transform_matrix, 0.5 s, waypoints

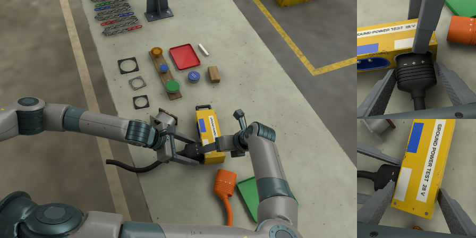R 533 -516 53, 19 43 -88, 44 -84 -32, 83. L 514 -441 29, 25 -67 -70, -94 -35 0, 79. Camera 19 -479 1032, 53 10 -84, 22 -97 2
right matrix: 0.880 0.437 0.187 0.533 0.325 -0.840 0.434 -0.516 0.347 -0.321 -0.881 0.053; gripper: 0.083
left matrix: 0.245 -0.937 0.249 0.514 -0.652 -0.349 -0.673 -0.441 0.718 0.003 -0.697 0.029; gripper: 0.079

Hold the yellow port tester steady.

right matrix: 0.877 0.447 0.176 0.532 0.330 -0.827 0.454 -0.513 0.348 -0.340 -0.873 0.051; gripper: 0.072
left matrix: 0.248 -0.937 0.247 0.500 -0.655 -0.350 -0.669 -0.399 0.713 0.004 -0.701 0.026; gripper: 0.078
